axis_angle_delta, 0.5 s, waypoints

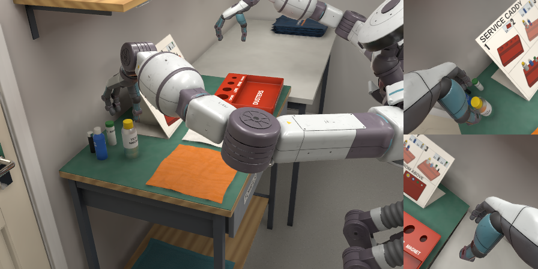R 781 -563 192, 0 0 -100, 100 7 0, 86, tips 22 4 154, 30 111 155, 6 111 154. L 947 200 168, 0 0 -100, -94 35 0, 75, tips 22 -10 153, 30 -106 155, 6 -106 154. Base. Camera 329 1274 799, 27 -81 -51, -95 -30 -3

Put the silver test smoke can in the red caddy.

right position: 0.0 0.0 0.0; gripper: 8.7; thumb: 0.0 0.0 0.0; index: 0.0 0.0 0.0; middle: 0.0 0.0 0.0
left position: -0.3 0.0 -5.6; gripper: 5.8; thumb: 0.0 -1.0 0.0; index: 0.0 0.6 0.0; middle: 0.0 0.5 0.0
base: 0.0 0.0 0.0
